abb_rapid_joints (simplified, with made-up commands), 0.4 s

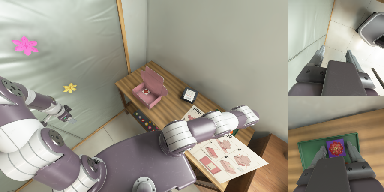R joints 94 88 -2 53 32 21 -54, 60 -796 783, 16 -39 -91, -93 -37 -1, 70. L joints 21 30 13 110 1 19 -82, 430 331 972, 13 5 -99, -86 -50 -13, 70. Torso joints 767. Base. Head -20 56. Camera 8 -27 1631, 52 -19 -83, -34 -94 0
T_ROB_R: MoveAbsJ [93.9,88.1,-1.6,53.3,32.1,20.6,-53.9], v10, fine, tool0;
T_ROB_R: g_MoveTo 69.9;
T_ROB_L: MoveAbsJ [21.4,30.0,13.4,109.9,0.9,19.0,-82.0], v10, fine, tool0;
T_ROB_L: g_MoveTo 70.4;
Set_torso [767.4];
Set_base [0.0,0.0,0.0];
Set_head [-20.0,56.0];

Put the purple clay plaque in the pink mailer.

T_ROB_R: MoveAbsJ [93.9,87.9,-1.6,53.5,31.8,20.6,-53.5], v10, fine, tool0;
T_ROB_R: g_MoveTo 45.0;
Set_head [-19.9,56.0];
